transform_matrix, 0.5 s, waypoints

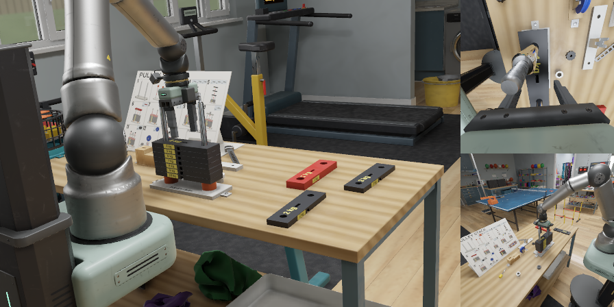R 477 195 950, -3 -8 -100, 100 2 -4, 68. Base. Camera -554 -801 1294, 74 61 -28, 61 -79 -9
matrix: -0.024 0.999 -0.034 0.477 0.997 0.021 -0.076 0.195 -0.075 -0.036 -0.997 0.950; gripper: 0.068
base: 0.000 0.000 0.000

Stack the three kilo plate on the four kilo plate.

matrix: -0.024 0.999 -0.036 0.489 0.997 0.021 -0.077 0.186 -0.076 -0.037 -0.996 1.088
